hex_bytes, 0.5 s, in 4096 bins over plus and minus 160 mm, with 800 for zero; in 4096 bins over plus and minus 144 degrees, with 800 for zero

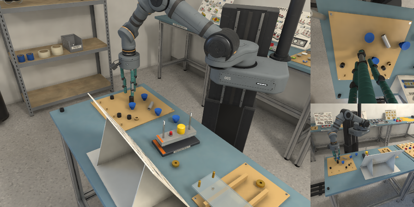R -115 610 1078, 0 100 0, 99 0 -13, 39. Base. Camera 678, 1 54 84, 100 -2 0

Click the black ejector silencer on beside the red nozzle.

7FC81A88A800800800B2A800800800
